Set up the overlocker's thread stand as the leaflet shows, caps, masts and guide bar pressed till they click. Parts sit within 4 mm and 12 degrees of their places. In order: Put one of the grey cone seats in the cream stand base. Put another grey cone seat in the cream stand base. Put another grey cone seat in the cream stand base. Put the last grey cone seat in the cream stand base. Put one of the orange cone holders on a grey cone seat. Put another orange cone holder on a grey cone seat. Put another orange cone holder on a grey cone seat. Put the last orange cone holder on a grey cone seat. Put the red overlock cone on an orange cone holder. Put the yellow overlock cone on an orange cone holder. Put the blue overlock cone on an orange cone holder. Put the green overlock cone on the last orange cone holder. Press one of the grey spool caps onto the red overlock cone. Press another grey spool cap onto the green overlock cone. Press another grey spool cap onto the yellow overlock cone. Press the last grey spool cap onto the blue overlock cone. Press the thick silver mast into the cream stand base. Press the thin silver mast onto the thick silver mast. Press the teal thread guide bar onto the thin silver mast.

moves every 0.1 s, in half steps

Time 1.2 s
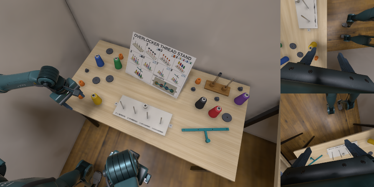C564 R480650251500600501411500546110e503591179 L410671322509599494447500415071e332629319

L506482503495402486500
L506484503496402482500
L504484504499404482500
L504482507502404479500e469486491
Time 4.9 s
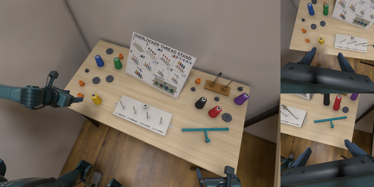C564 R564688250512586550599486499110e515642159 L411661326522588541588500453071e325622316

R523566544504544518500e517534547
R517562544501540516500e516528549
R514550541501534510500e512518541
R513540540501530507500e512512544
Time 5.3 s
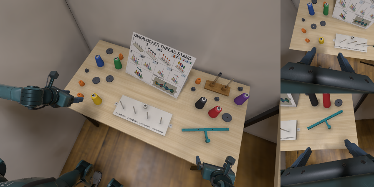C564 R568700260517586548596497472110e518647169 L411662326522588541588500453071e325622316

R513530537501526507500e510506543
R510522534501522504500e509502538
R509516530501518501500e505502528
R508512523500516500500e504500524
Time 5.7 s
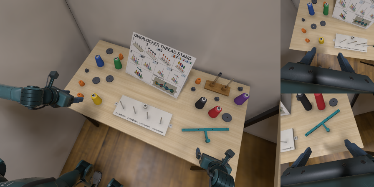C564 R570704267521587546591500458110e520648177 L411662326522588541588500453071e325622316

R507506516500512500500
R504504513500508500500
hold
hold
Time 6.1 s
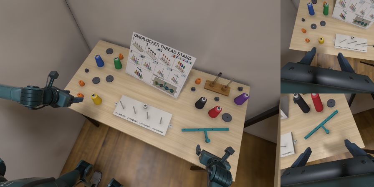C564 R571705269523587544588500453110e520649180 L411662326522588541588500453071e325621316

hold
R500504500 L500502500
R500516500e500512500 L500514500e499512499
R500532500e500530500 L500532500e499530499
R500544500e500544500 L500546500e499544499
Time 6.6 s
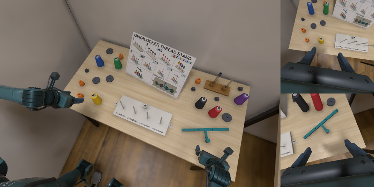C564 R571708269523587544588500453110e520651180 L411665326522588542588500453071e325624316

R500550500e500548500 L500552500e500548500
R500546500e500546500 L500548500e500546500
R500534500e500540500 L500536500e500538500
R500516500 Le500522500
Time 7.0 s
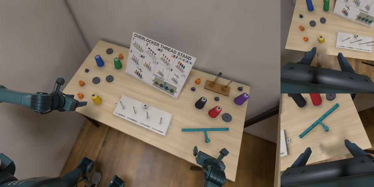C564 R571717269523587544588500453110e520661180 L411674326522588541588500453071e325634316

hold
hold
R500502500
hold
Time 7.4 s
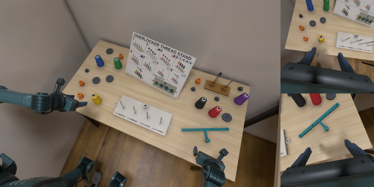C564 R571718269523587544588500453110e520662180 L411675326522588542588500453071e325634316

L500502500
B506498500
B517494500
B530488500
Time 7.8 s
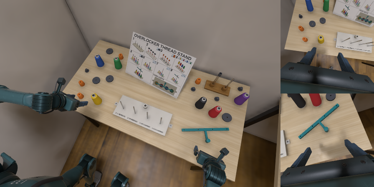C564 R573717270523586545588500453110e522662182 L413674328522588542588500453071e327634318

B541483500
B551480500
B557478500
B561477501
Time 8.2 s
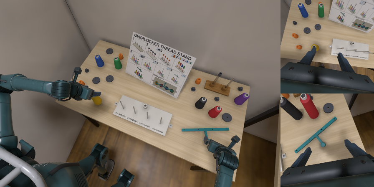C564 R589718284523587544588500453110e539662196 L429675342522588542588500453071e343635332

B561476501
B558477500
B551480500
B541484500
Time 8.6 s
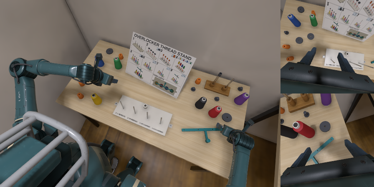C564 R609718302523587544589500453110e558662213 L449675360522588541589500453071e363634349

B531488500
B518493500
hold
hold
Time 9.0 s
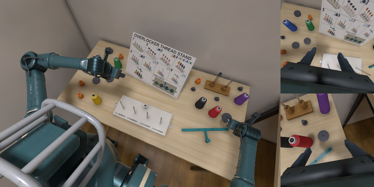C564 R616718308523587544589500454110e565662219 L456675366522588541589500454071e370635355

hold
hold
hold
hold
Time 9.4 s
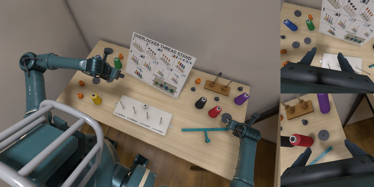C564 R616718308523587544589500454110e565662219 L456675365522588542589500454071e370635355

hold
L481510512500496500500
L460524524500492500500
L440548535501490499500
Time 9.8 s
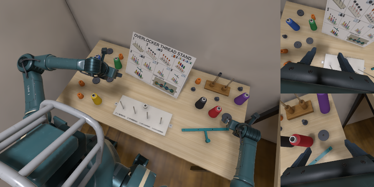C564 R616718308523587544589500454110e565662219 L450678369520588542590500457071e366636354

L432568542501488499500
L428578543500486500500
L427580545501486501500
L427580545503486500500
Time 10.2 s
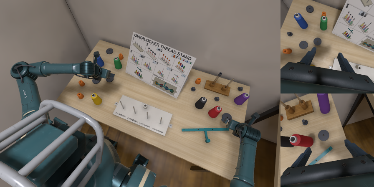C564 R616718308523587544589500454110e565662219 L436694378516588545594500466071e353645351

L427582545501486499500e446530472
L427580545501486499500
L425580543501486501500
L425580543501486501500
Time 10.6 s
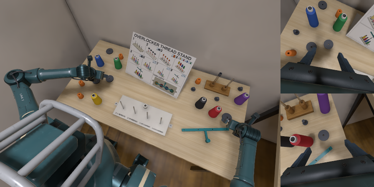C564 R616718308523587544589500454110e565662219 L420711387512587547597500475071e342652345

L427580545503486500500
L428578543501486499500
L434576538501488499500
L454564527501490501500
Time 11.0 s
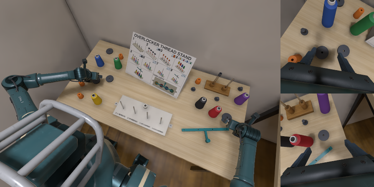C564 R616718308523587544589500454110e565662219 L408725395509587549599500483071e336657340

L473552515501492501500
L490532507
L497516503
L500504500
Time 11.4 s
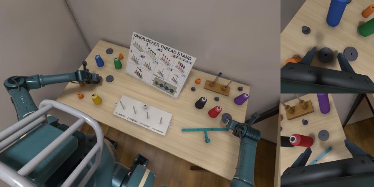C564 R616718308523587544589500454110e565662219 L404733397506587549599500487071e336659340

L501502499
hold
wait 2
L499514499
L497526497
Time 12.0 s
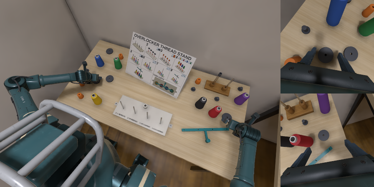C564 R616718308523587544589500454110e565662219 L404734397506587549599500487071e337659340

L499530499
L500522500500500500460e505498506
L500514500500500500460
L500504500500500500460
